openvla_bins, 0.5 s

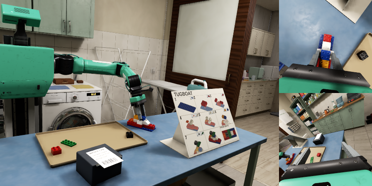R -559 21 695, 87 41 -29, -47 45 -76, 110. L 15 136 1182, 23 97 4, -45 14 -88, 42. Base. Camera 431, 8 -98 -20

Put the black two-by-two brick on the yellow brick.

128 128 128 128 128 128 255 129 110 122 128 130 129 97 128 128 128
